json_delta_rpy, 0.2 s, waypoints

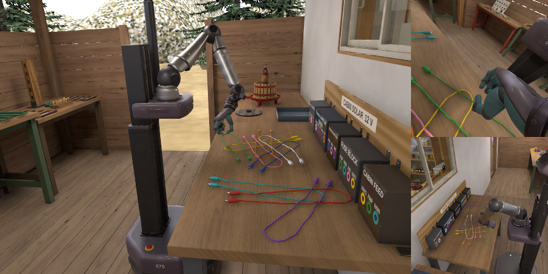R 339 -60 862, 16 -28 -95, -86 -51 0, 8, tips 18 31 106, 18 63 107, 6 43 74, -10 40 66, -21 39 60. Base. Camera 475 -1415 1309, -16 93 -32, 99 15 -5

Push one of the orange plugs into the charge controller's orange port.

{"arm": {"position": {"x": -8.3, "y": -10.4, "z": -37.3}, "rotation": {"roll": -0.8, "pitch": -0.8, "yaw": -11.0}, "thumb": {"thumb_x": -0.2, "thumb_y": -0.3, "thumb_z": -0.3}, "index": {"index_x": -0.1, "index_y": 0.1, "index_z": 0.1}, "middle": {"middle_x": 0.0, "middle_y": -0.2, "middle_z": -0.1}, "ring": {"ring_x": -0.1, "ring_y": -0.1, "ring_z": 0.4}, "little": {"little_x": 0.2, "little_y": 0.0, "little_z": 0.1}}, "base": {"forward": 0.1, "left": -0.1, "turn_left": 0.0}}
